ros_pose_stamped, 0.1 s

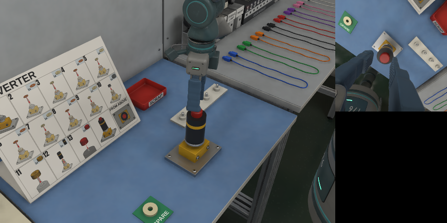R 506 -76 205, 0 -1 -100, 11 -99 1, 44. Base. Camera 334 632 748, 26 -73 -64, -94 -34 1
pose: {position: {x: 0.5063, y: -0.0757, z: 0.2046}, orientation: {x: 0.998, y: 0.055, z: 0.001, w: 0.004}}
gripper: {position: 0.0441}
base: {forward: 0.0000, left: 0.0000, turn_left: 0.000}

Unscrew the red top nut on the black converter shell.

pose: {position: {x: 0.5069, y: -0.0755, z: 0.2033}, orientation: {x: 0.998, y: 0.057, z: 0.001, w: 0.004}}
base: {forward: 0.0002, left: -0.0001, turn_left: 0.000}
